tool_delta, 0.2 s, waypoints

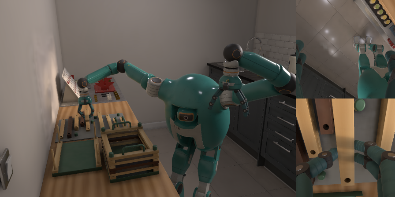R -433 659 1668, 3 100 0, 97 -3 25, 19, tips 0 -18 145, 12 18 147, -12 18 146. L 323 383 1013, 0 100 0, -84 0 54, 126, tips 0 75 145, 12 -74 147, -12 -74 147. Base. Camera 1552, -1 31 95, 100 2 0

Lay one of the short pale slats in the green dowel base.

R501500489500500501486t500529485i500475489m500476490 L500500499500500500500 B500500500
